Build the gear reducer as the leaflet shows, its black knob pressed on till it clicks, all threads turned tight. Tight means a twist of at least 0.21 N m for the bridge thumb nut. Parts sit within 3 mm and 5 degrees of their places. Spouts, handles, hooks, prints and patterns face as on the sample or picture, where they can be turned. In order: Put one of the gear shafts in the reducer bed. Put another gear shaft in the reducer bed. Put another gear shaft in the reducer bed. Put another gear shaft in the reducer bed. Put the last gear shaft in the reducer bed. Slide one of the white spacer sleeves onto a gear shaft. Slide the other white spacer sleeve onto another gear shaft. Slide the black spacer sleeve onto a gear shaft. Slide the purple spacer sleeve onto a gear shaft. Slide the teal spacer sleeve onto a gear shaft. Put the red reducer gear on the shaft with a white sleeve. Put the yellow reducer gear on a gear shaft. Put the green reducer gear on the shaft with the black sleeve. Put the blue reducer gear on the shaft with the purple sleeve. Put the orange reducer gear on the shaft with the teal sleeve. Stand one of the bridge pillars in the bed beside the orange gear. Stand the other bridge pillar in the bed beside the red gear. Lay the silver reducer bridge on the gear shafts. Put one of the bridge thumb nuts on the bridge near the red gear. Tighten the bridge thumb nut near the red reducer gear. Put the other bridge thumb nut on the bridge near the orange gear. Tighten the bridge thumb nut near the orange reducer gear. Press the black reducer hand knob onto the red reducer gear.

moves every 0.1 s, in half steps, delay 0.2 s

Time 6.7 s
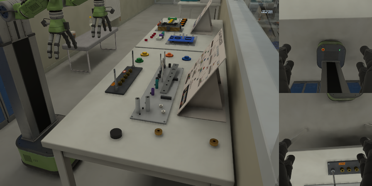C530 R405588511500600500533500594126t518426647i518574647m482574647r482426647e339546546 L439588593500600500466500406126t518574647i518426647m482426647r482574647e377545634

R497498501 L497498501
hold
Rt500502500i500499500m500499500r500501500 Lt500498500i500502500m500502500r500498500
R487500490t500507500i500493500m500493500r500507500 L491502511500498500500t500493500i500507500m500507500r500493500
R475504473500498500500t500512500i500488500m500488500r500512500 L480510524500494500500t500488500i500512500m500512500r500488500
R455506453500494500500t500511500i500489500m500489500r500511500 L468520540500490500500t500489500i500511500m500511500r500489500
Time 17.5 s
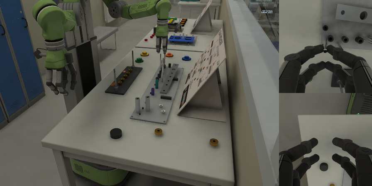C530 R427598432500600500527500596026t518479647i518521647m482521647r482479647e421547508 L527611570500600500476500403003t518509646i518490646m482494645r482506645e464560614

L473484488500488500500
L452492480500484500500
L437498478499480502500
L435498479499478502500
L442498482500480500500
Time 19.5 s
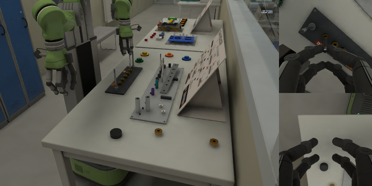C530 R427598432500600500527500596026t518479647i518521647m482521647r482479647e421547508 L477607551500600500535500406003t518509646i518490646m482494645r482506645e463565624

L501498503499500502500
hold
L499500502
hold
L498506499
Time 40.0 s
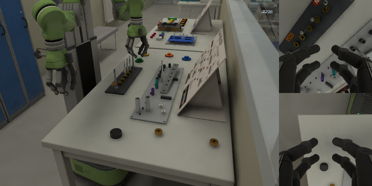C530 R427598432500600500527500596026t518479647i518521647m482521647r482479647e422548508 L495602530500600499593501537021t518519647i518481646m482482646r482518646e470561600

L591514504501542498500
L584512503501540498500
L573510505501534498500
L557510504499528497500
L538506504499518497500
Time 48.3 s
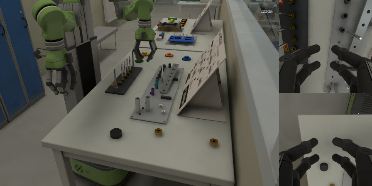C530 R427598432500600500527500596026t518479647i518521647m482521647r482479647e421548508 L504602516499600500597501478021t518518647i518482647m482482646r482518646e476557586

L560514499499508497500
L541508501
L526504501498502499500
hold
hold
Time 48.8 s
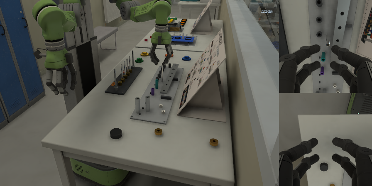C530 R427598432500600500527500596026t518479647i518521647m482521647r482479647e421548508 L521606515500600500596500471021t518518647i518482647m482482646r482518646e483556581

hold
hold
L499510502500502500500
L499520502t500496500i500503500m500502501r500498501
L498524504t500494500i500506500m500504501r500496501
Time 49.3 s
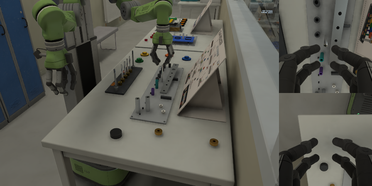C530 R427598432500600500527500596026t518479647i518521647m482521647r482479647e421548508 L522607514500600500595500470021t518518647i518482647m482482646r482518646e484557581

L499524502t500494500m500504500r500495500
L499520502t500494500i500506500m500506500r500494500
L499514502t500494500i500506500m500506500r500494500
L498508504t500494500i500506500m500505500r500494500
Lt500499499i500501499m500506499r500494499
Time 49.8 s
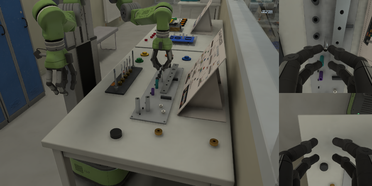C530 R427598432500600500527500596026t518479647i518521647m482521647r482479647e421548508 L522613514500600500595500470007t518511647i518488647m482487647r482512647e484559581

Lm500506500r500494500
Lt500495498i500507497m500503498r500496498
Lt500491497i500512496m500507496r500492496
Lt500488496i500517494m500512494r500488493
Li500517493m500512494r500488494
hold
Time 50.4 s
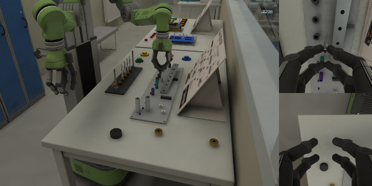C530 R427598432500600500527500596026t518479647i518521647m482521647r482479647e421548508 L522614514500600500595500470003t518508647i518489647m482493646r482505646e484559581

Lt500489495m500511495
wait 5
L499496502
L499482502
L495468502
L479458502
L465456499
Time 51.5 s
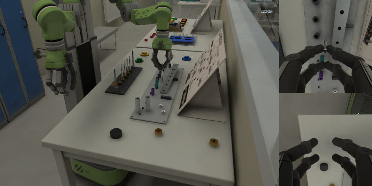C530 R427598432500600500527500596026t518479647i518521647m482521647r482479647e421548508 L522611514500600500595500470003t518508647i518489647m482494646r482505646e484558581

L454468499
L448482498
L449494496
L453500496
L449502496
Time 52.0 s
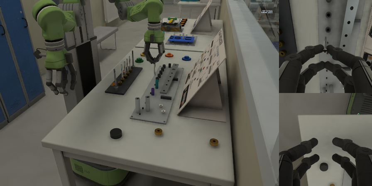C530 R427598432500600500527500596026t518479647i518521647m482521647r482479647e421548508 L511604513500600500595500470003t518508647i518489647m482494646r482505646e480557582

L435504497
L415506494
L402506493
L400508494
L404506493
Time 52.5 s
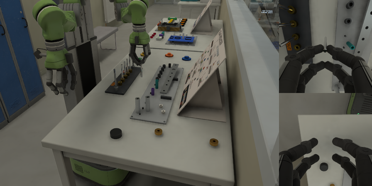C530 R427598432500600500527500596026t518479647i518521647m482521647r482479647e421548508 L490605511500600500595500470003t518508647i518489647m482494646r482505646e472559584

L417506495
L434504496
L453502498
L471500500
L487500500
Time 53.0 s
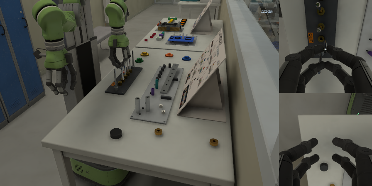C530 R427598432500600500527500596026t518479647i518521647m482521647r482479647e422548508 L469607509500600500595500470003t518508647i518489647m482494646r482505646e466561584

hold
hold
hold
L501504503502498501500
L502512501
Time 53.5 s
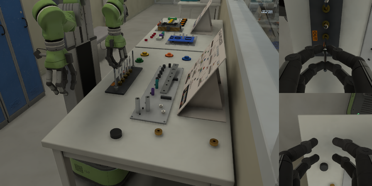C530 R427598432500600500527500596026t518479647i518521647m482521647r482479647e421548508 L468607509500600500595500470003t518508647i518489647m482494646r482505646e466561584

L502514501
L501512503
L498512504
L498514504
L499516502
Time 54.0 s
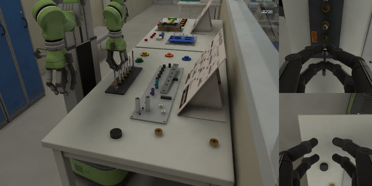C530 R427598432500600500527500596026t518479647i518521647m482521647r482479647e421548508 L468610508499600501596501471003t518508647i518489647m482494646r482505646e466562584

L499514502
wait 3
Lt500492496i500513495m500508496r500492496
Lt500497499i500504499m500503499r500497499
Lt500501500i500499500m500499500r500501500
Lt500501500i500499500m500499500r500501500
Lt500502500i500498500m500498500r500502500
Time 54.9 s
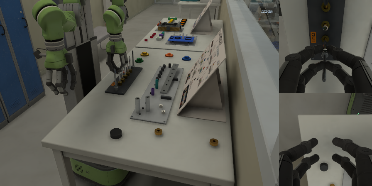C530 R427598432500600500527500596026t518479647i518521647m482521647r482479647e421548508 L468613508499600501596501471005t518509647i518488648m482493646r482506646e466564584

L499496502t500502500i500498500m500498500r500502500
L501482503t500506499i500495499m500494500r500506500
L502466505500498500500t500508499i500494499m500492500r500510500
L510450511500494500500i500496499m500493500
R500498504 L520442518500490500500t500501500i500500499m500497501r500504501
R516500507 L532450530500484500500t500503500i500497500m500494501r500506501
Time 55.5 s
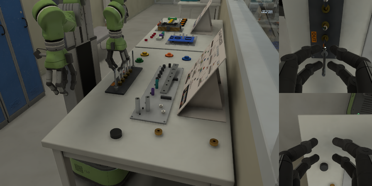C530 R427598432500600500527500596026t518479647i518521647m482521647r482479647e421548508 L469609509500600501596501472018t518517646i518483647m482486646r482514646e466562584

R536504512e507516503 L546464539502478501500
R555508519 L553478542502474501500r500504500
R573510523 L557490544500472500500
R589512526 L564496551501468498500
R599514528 L572498559501464498500
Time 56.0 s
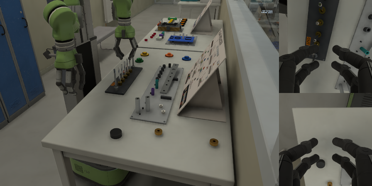C530 R437599435500600500527500596026t518479647i518521647m482521647r482479647e423550509 L480598518499600500600501491025t518520646i518480647m482479647r482520647e469558589

R603514530 L579496563501462498500
R606514529 L583496564503460499500
R606516529 L583496564501458498500
R605516530 L582498566501458498500
R603514530 L582498566501458498500
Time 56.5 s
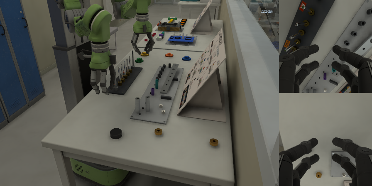C530 R468604443499600500527501596026t518479647i518521647m482521647r482479647e430555509 L503597535499600500595501530025t518521646i518479647m482479647r482521647e471559601

R599512528 L583496564501460498500
R588512525 L585496565501460498500
R572510520 L584496567501458498500
R556506517 L581496568501458498500
R544504514 L576496570503460499500
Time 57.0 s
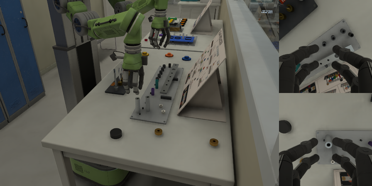C530 R491608449499600500527500596026t518479647i518521647m482521647r482479647e438556505 L524597551499600499579501561025t518521646i518479647m482479647r482521647e474560604

R549506514 L569496575503460499500
R559510516 L562494577501460498500
R572518520 L549494575501464498500
R578528522 L539494568501468498500
R568540520501498498500 L529494557501474498500
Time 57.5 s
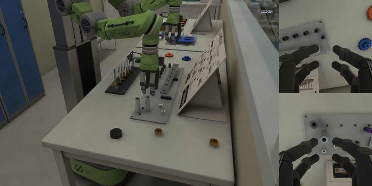C530 R509611454499600500527500596026t518479647i518521647m482521647r482479647e450556502 L545595573499600499548501588025t518521646i518479647m482479647r482521647e480559606

R551548514 L521494549501480498500
R529550509 L517496545503482499500
R511546505 L519496546503480499500
R501536503 L522496554500476500500
R497524501 L523500561500474500500
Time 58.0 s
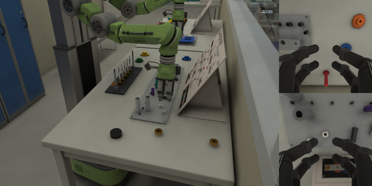C530 R522623457499600500526500596026t518479647i518521647m482521647r482479647e458557500 L551595586500600500530500595025t518521646i518479647m482479647r482521647e482559608

R497512501 L520506549501480498500
L511508529501488498500
L505506513
L500504504
L497504501
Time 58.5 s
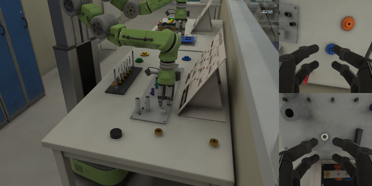C530 R522628457500600500526500596026t518479647i518521647m482521647r482479647e458559500 L557596597500600499513501599025t518521646i518479647m482479647r482521647e485560610

hold
hold
hold
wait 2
L496498498
hold
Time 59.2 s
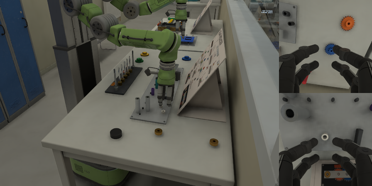C530 R522628457500600500526500596026t518479647i518521647m482521647r482479647e458559500 L557597598500600500513500599025t518521646i518479647m482479647r482521647e485560610

R496498500
hold
hold
R497506501
R496514500
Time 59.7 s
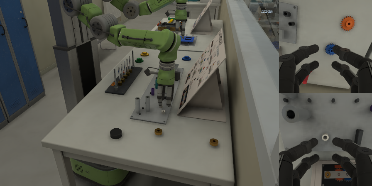C530 R522628457500600500526500596026t518479647i518521647m482521647r482479647e458559500 L556596597500600500513500599025t518521646i518479647m482479647r482521647e485560610

R496520500
R497518501t500504500i500497500m500497500r500503500
R499514502t500506500i500495500m500495500r500505500
R499512502t500506500i500495500m500495500r500505500
Rt500506500i500495500m500495500r500505500
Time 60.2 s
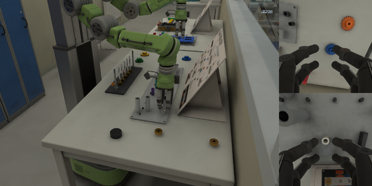C530 R521632457500600500526500596021t518482647i518519647m482519647r482481647e458560500 L556596597500600500513500599025t518521646i518479647m482479647r482521647e485560610

R497500501t500506500i500495500m500495500r500505500
Rt500506500i500495500m500495500r500505500
Rt500501500i500499500m500494500r500505500
Rt500500499m500494500r500506500
Rm500494500r500506500
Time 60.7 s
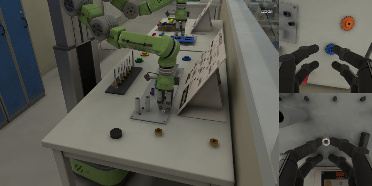C530 R521633457500600500526500596011t518488648i518515647m482512647r482488647e458560500 L556596597500600500513500599025t518521646i518479647m482479647r482521647e485560610

Rm500494499r500506499
Rt500504499i500495498m500497498r500503498
Rt500508497i500490496m500493496r500507496
Rt500511496i500485494m500488494r500511494
Ri500485494r500511494
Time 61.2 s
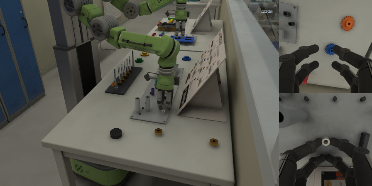C530 R521633457500600500526500596011t518488647i518515647m482507646r482493646e458560500 L556596597500600500513500599025t518521646i518479647m482479647r482521647e485560610

Rr500511495
hold
R498490504499502502500
R496480509
R488470525498504499500
R479466545501506498500
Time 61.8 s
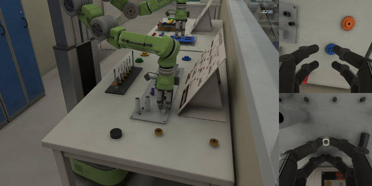C530 R521633457499600500527500596009t518489647i518514646m482505646r482494645e458560500 L556596597500600500513500599025t518521646i518479647m482479647r482521647e485560610

R473468558500508500500
R474474563500510500500
R476482557502510501500
R478486554502508501500
R475484563502508501500 L500498500
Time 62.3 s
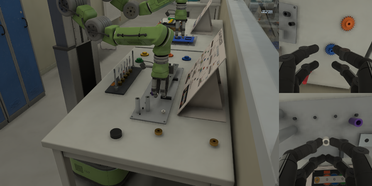C530 R516624471500600499534501594009t518489647i518514646m482505646r482494645e447563510 L556596597500600500513500599025t518521646i518479647m482479647r482521647e485560610

R469480578500512500500
R463474591500514500500
R459472595502514501500
R458474597502514501500
R460474598502514501500
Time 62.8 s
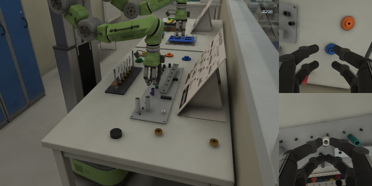C530 R508619491500600499544501590009t518489647i518514646m482505646r482494645e434565520 L557596597500600500513500599025t518521646i518479647m482479647r482521647e485560610

R461474599502516501500
R462474597502516501500
R462476593502514501500
R464478584502512501500
R469480572502510501500
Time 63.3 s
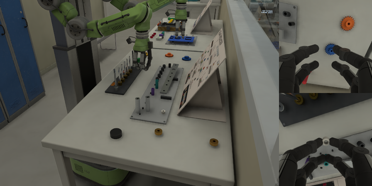C530 R498612515501600499555501584009t518489647i518514646m482505646r482494645e423565525 L556596597500600500513500599025t518521646i518479647m482479647r482521647e485560610

R475484559502508501500
R479488552504508502500
R479488550502508501500
R474486561502508501500
R470486570502510501500
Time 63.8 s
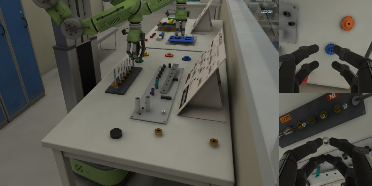C530 R490607534500600499563500578009t518489647i518514646m482505646r482494645e416565525 L556596597500600500513500599025t518521646i518479647m482479647r482521647e485560610

R474494556502508501500
R484502535500506500500
R493506516
R498506505
R498502499502500501500
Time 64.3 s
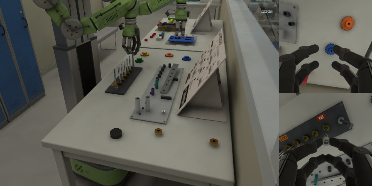C530 R485605549500600499568500573009t518489647i518514646m482505646r482494645e415565523 L556596597500600500513500599025t518521646i518479647m482479647r482521647e485560610

R498500499
hold
hold
R495506498
R493512497499500497500e487502494
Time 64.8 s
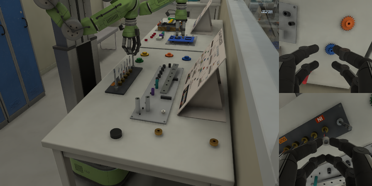C530 R485606549500600500569500573009t518489647i518514646m482505646r482494645e416566524 L557596597500600500513500599025t518521646i518479647m482479647r482521647e485560610

R495514498
R496518500
R497530501
R498544499
R500556500
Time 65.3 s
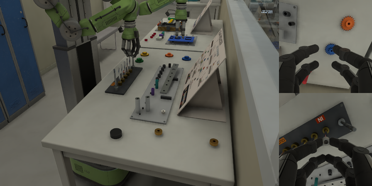C530 R484609549501600500569500573009t518489647i518514646m482505646r482494645e414567523 L556596597500600500513500599025t518521646i518479647m482479647r482521647e485560610

R497560501
R497554501
R498544499
R498530499
R496518500
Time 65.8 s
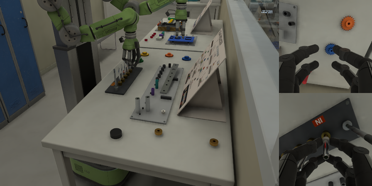C530 R484625549500600499569500573009t518489647i518514646m482505646r482494645e412572522 L556596597500600500513500599025t518521646i518479647m482479647r482521647e485560610

R497508501
hold
hold
Rt500507497i500489496m500492496r500508496
Rt500502499i500496499m500497499r500503499
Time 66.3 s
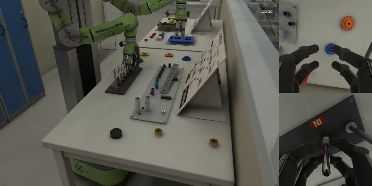C530 R484629549501600500569500573010t518488647i518514647m482506646r482493646e412573522 L556596597500600500513500599025t518521646i518479647m482479647r482521647e485560610

Rt500499500i500501500m500501500r500499500
Rt500499500i500501500m500501500r500499500
Rt500498500i500502500m500502500r500498500
R498496499t500498500i500502500m500502500r500498500
R498480499t500495500i500506500m500507500r500493500
R497458501t500493500i500507500m500512501r500489501
R497432501i500505500r500489501
R498414499i500501500m500508501
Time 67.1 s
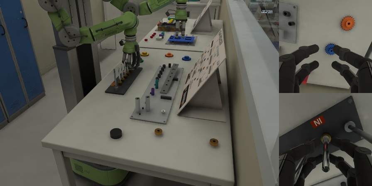C530 R484624549501600500569500573022t518482647i518520647m482513646r482487646e412572522 L556596597500600500513500599025t518521646i518479647m482479647r482521647e485560610

R499416493500502500500m500504500
R502430486
R510458463499506502500
R519484438499510502500
R527500418500514500500
